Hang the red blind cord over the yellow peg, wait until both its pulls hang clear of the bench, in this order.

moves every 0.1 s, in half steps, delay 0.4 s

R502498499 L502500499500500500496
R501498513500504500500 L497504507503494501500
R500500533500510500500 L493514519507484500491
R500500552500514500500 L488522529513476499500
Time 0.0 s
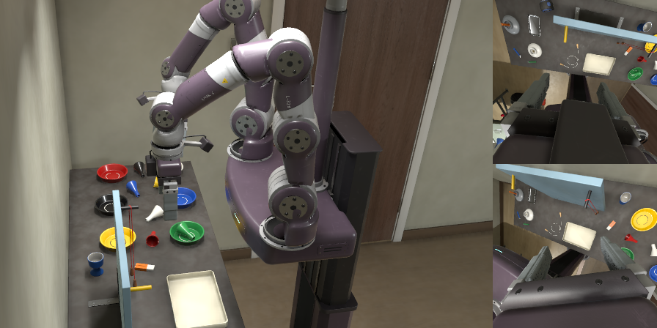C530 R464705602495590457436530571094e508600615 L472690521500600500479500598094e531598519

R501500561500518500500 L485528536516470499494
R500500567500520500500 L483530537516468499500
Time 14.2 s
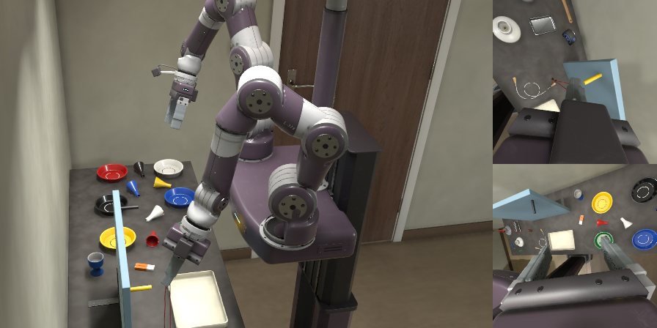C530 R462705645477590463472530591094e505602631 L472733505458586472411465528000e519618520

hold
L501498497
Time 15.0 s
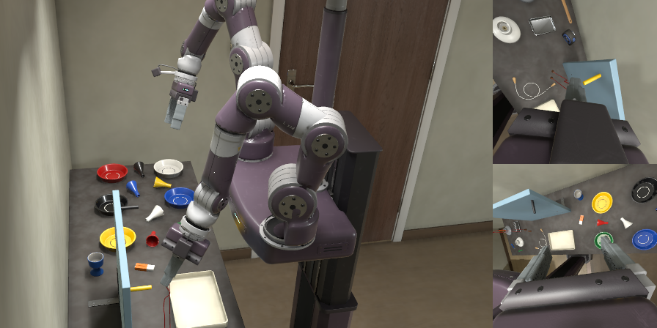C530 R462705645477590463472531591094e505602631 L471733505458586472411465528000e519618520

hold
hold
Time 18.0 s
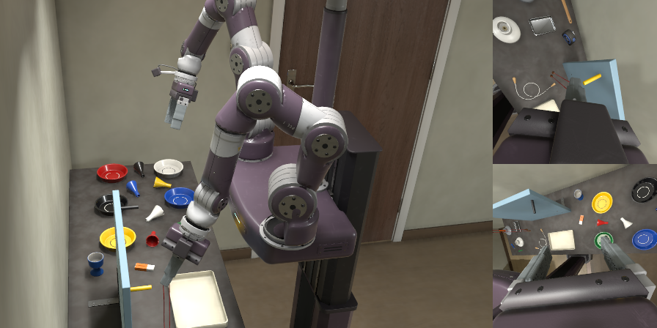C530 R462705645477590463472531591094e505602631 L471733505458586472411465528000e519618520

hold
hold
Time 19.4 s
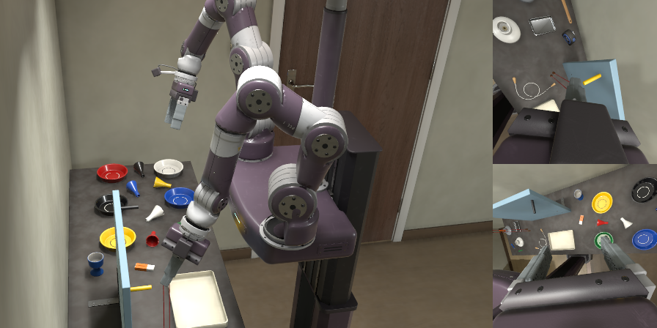C530 R462705645477590463472531591094e505602631 L471733505458586472411465528000e519618520

hold
hold
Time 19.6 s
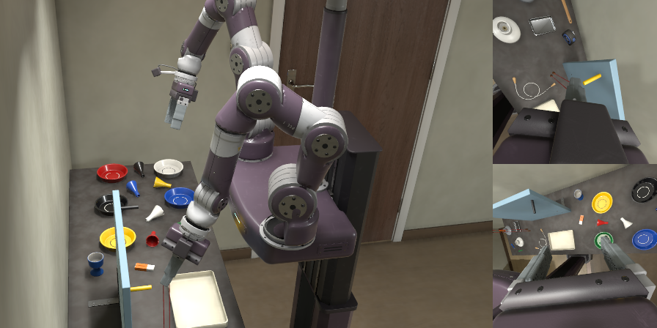C530 R462705645477590463472531591094e505602631 L471733505458586472411465528000e519618520

hold
hold
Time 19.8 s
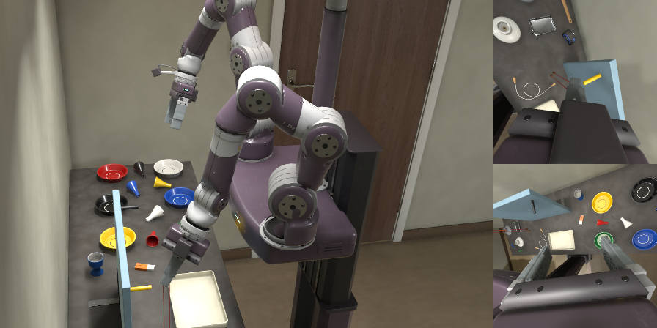C530 R462705645477590463472531591094e505602631 L471733505458586472411465528000e519618520

hold
hold
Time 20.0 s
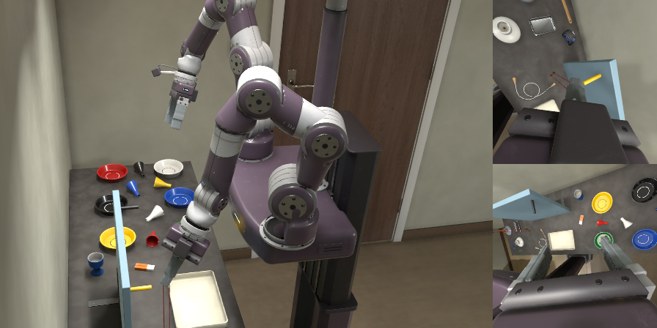C530 R462705645477590463472531591094e505602631 L471733505458586472411465528000e519618520

hold
hold
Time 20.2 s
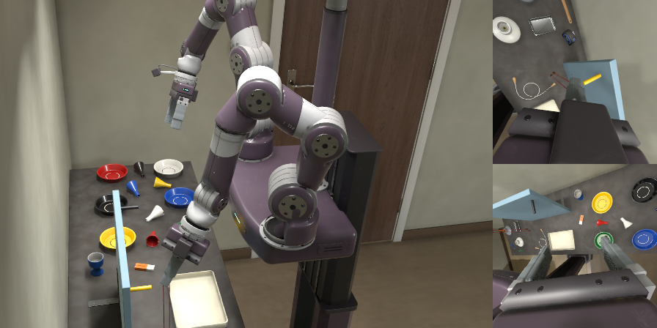C530 R462705645477590463472531591094e505602631 L471733505458586472411465528000e519618520

hold
hold
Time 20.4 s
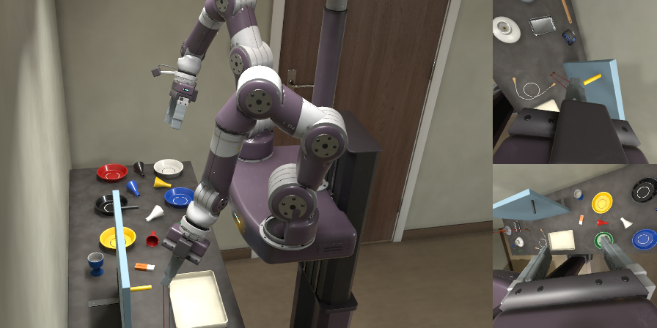C530 R462705645477590463472531591094e505602631 L471733505458586472411465528000e519618520

hold
hold
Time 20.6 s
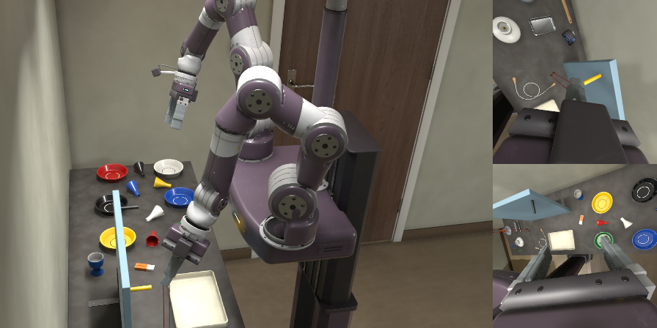C530 R462705645477590463472531591094e505602631 L471733505458586472411465528000e519618520

hold
hold
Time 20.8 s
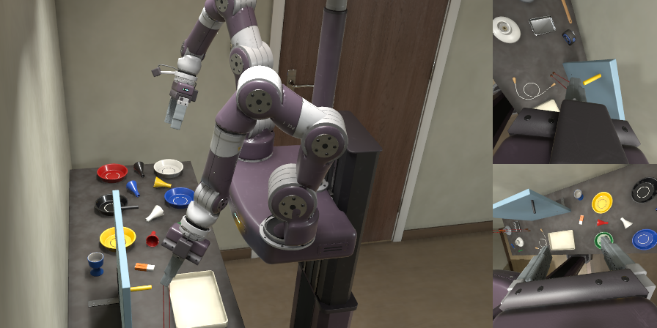C530 R462705645477590463472531591094e505602631 L471733505458586472411465528000e519618520

hold
hold
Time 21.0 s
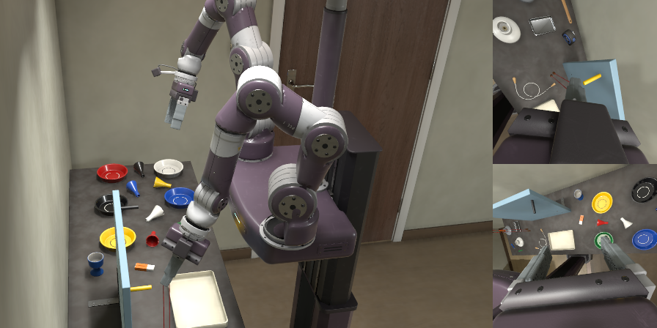C530 R462705645477590463472531591094e505602631 L471733505458586472411465528000e519618520

hold
hold
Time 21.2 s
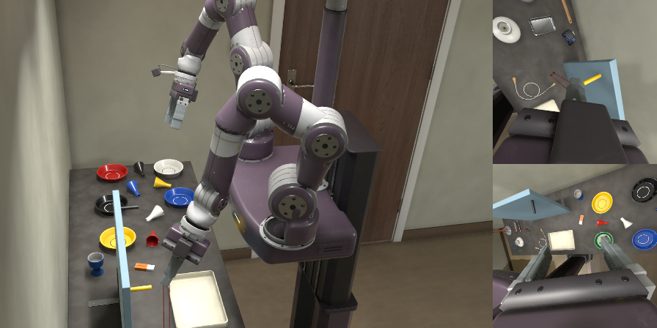C530 R462705645477590463472531591094e505602631 L471733505458586472411465528000e519618520

hold
hold
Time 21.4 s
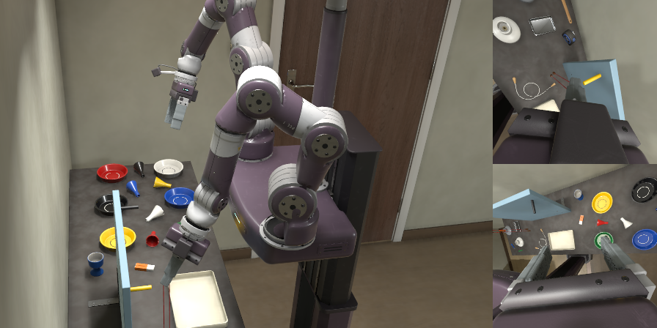C530 R462705645477590463472531591094e505602631 L471733505458586472411465528000e519618520

L499500498
L493502497
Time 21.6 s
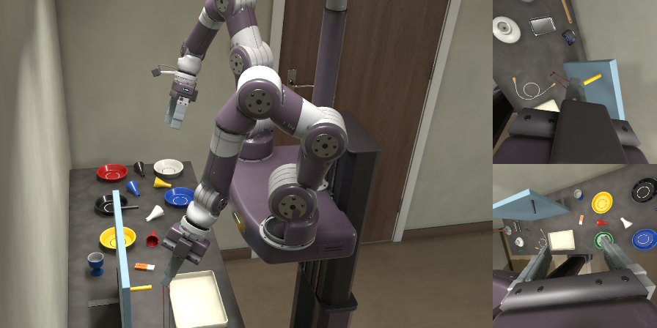C530 R462705645477590463472531591094e505602631 L471733505458586472411465528000e519618520

L488502496
Re500502500 L485502495e477502501
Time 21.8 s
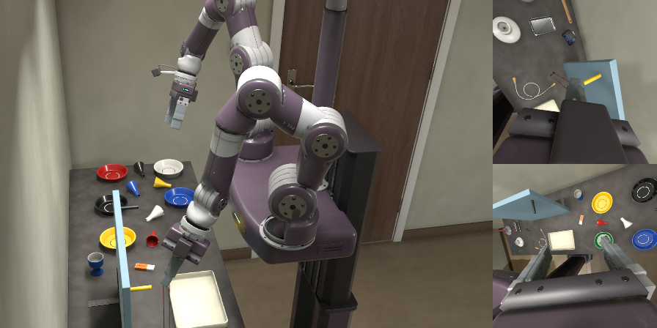C530 R462705645477590463472531591094e505602631 L471733505458586472411465528000e519618520

L483504496e475502502
L483504496e478502500
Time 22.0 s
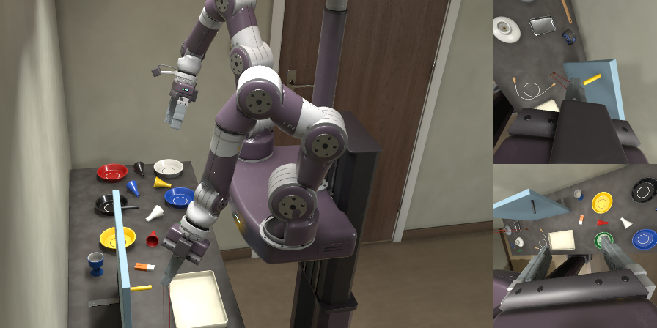C530 R462705645477590463472531591094e505602631 L471733505458586472411465528000e519619520

Re498500501 L483502496e478502500
L486500497e481500500
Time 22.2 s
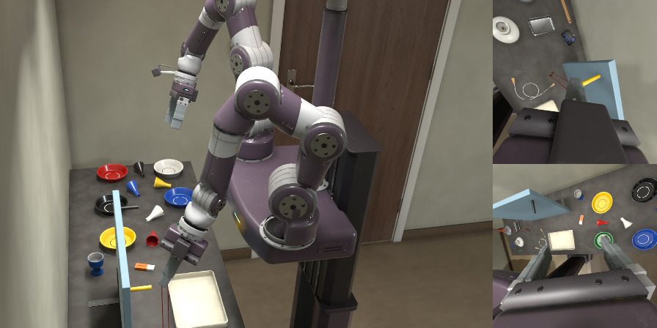C530 R462705645477590463472531591094e505602631 L470734504458586472411465528000e517619520

Re500502500 L488502496e483502499
L488500496
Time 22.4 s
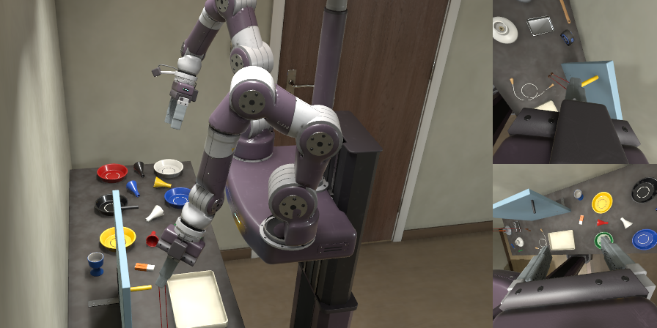C530 R462705645477590463472531591094e505603631 L468734504458586471410465528000e515619520

L488500496
L490498499
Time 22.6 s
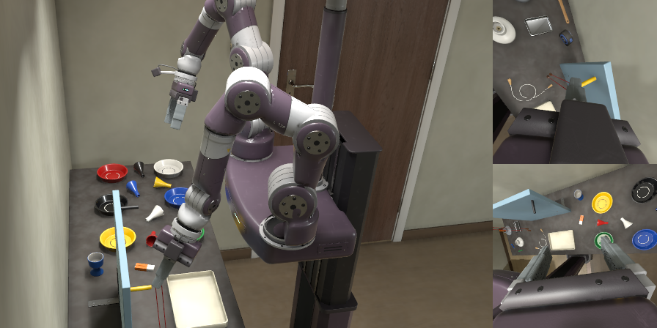C530 R462705645477590463472531591094e505602631 L466735504458586472410465528000e512619519

L492498503
L495498508
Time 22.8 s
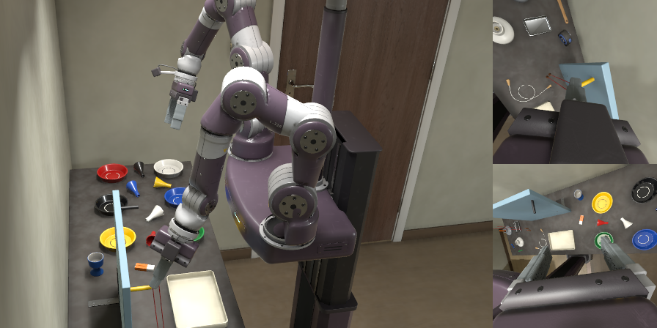C530 R462705645477590463472531591094e505602631 L465735503458586471410465528000e511619519

L498500508
L497500507
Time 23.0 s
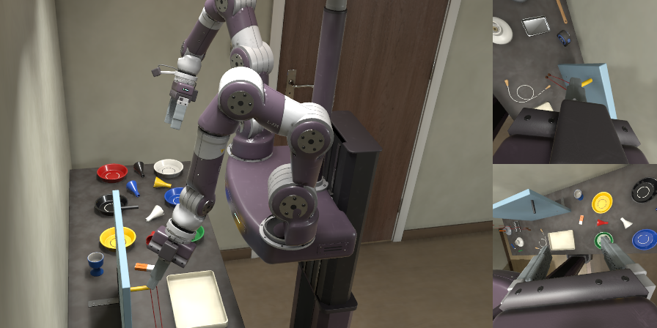C530 R462705645477590463472531591094e505603631 L463735503458586472410465528000e509619519

L493498504
L491498501
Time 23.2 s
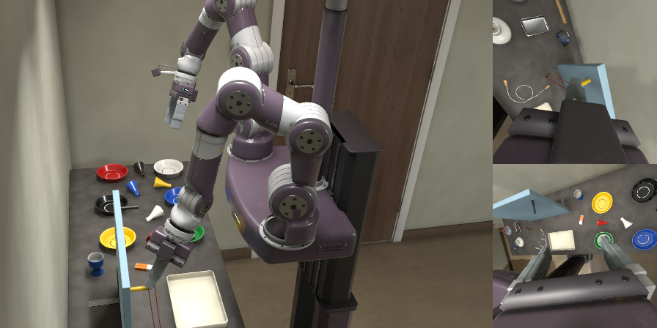C530 R462705645477590463472531591094e505603631 L463735503458586472410465528000e509619519

L489500498
L488500493
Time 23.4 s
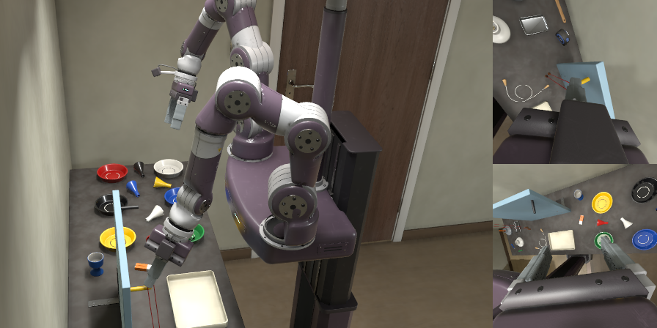C530 R462705645477590463472531591094e505603631 L462735505458586471410465528000e508620520

L487500491
L488500489
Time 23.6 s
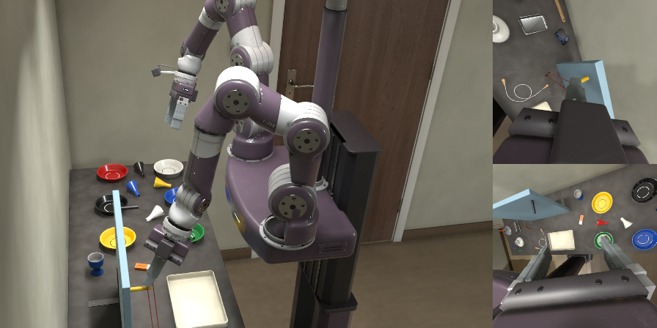C530 R462705645477590463472531591094e505603631 L461735505458586471411465528000e508620520

L489502490
hold
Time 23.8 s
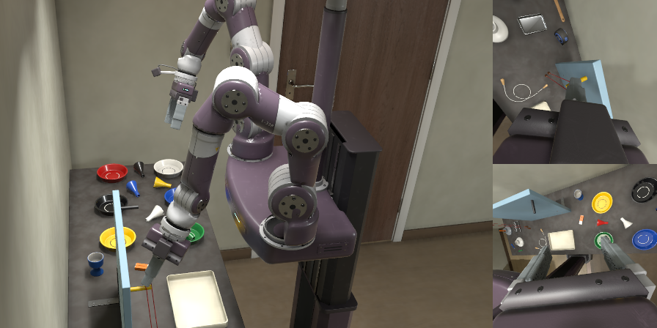C530 R462705645477590463472531591094e505603631 L460735505458586472410465528000e507620520

L498500497
hold
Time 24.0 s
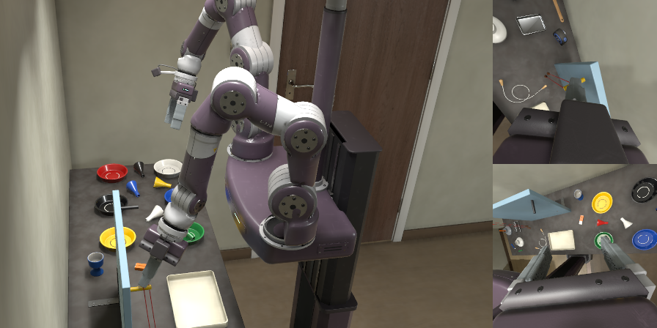C530 R462705645477590463472531591094e505603631 L458735504458586472411465528000e506620520

hold
hold
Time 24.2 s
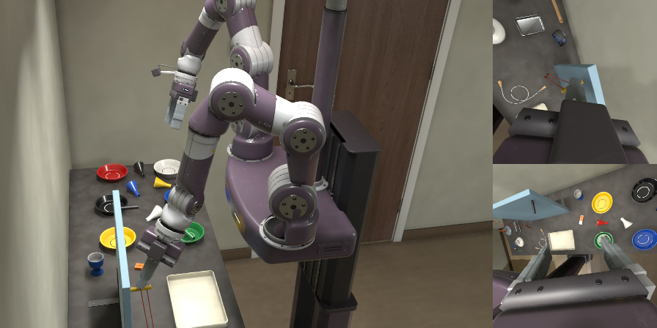C530 R462705645477590463472531591094e505603631 L457735503458586472410465528000e505620519

hold
L504498500
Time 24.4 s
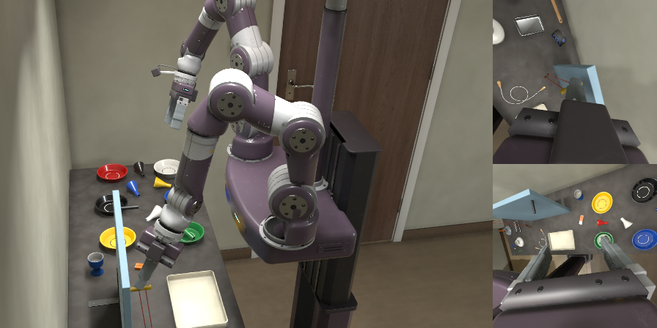C530 R462705645477590463472531591094e505603631 L457735503458586472411465528000e505621519

hold
hold
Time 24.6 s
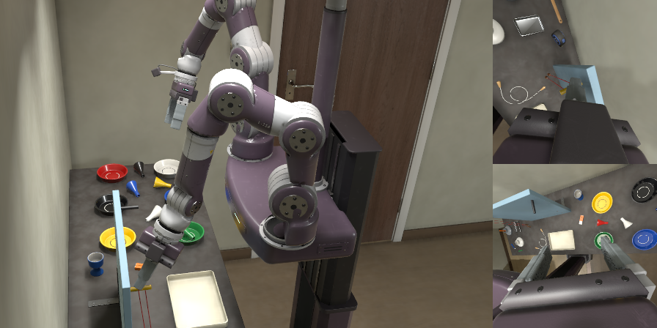C530 R462705645477590463472531591094e505603631 L457735503458586472411465528000e505621519

hold
hold
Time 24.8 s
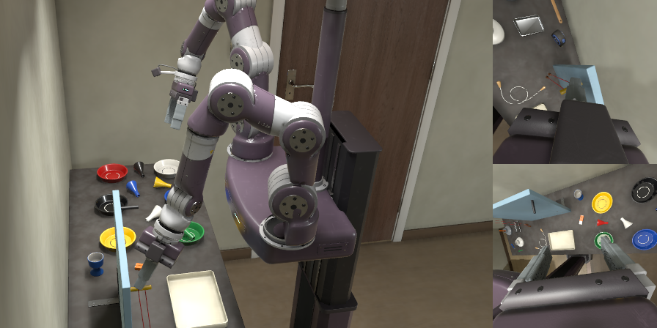C530 R462705645477590463472531591094e505603631 L457735503458586472411465528000e505621519

hold
hold
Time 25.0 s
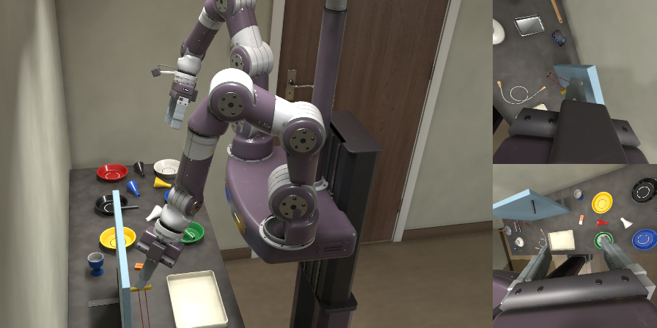C530 R462705645477590463472531591094e505603631 L457735503458586472411465528000e505620519

hold
hold
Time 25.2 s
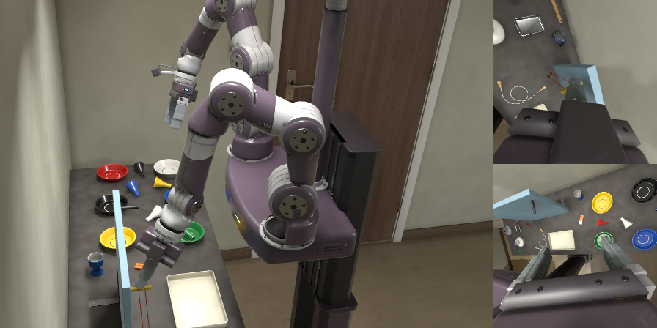C530 R462705645477590463472531591094e505603631 L457735503458586472411465528000e505620519

hold
hold
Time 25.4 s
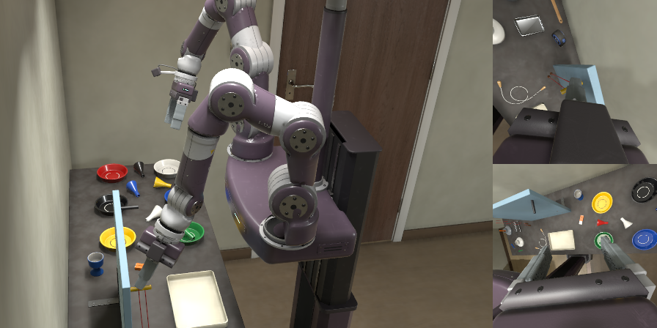C530 R462705645477590463472531591094e505603631 L457735503458586472411465528000e505621519

hold
hold
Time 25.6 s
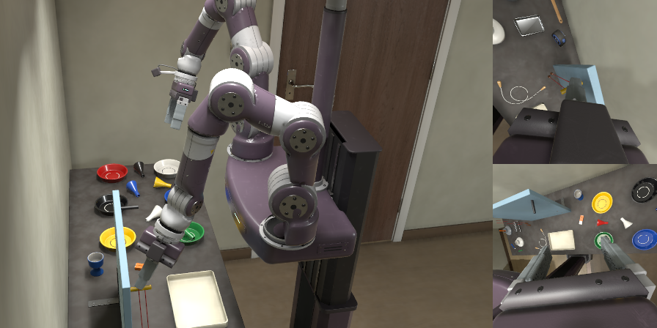C530 R462705645477590463472531591094e505603631 L457735503458586472411465528000e505620519

hold
hold
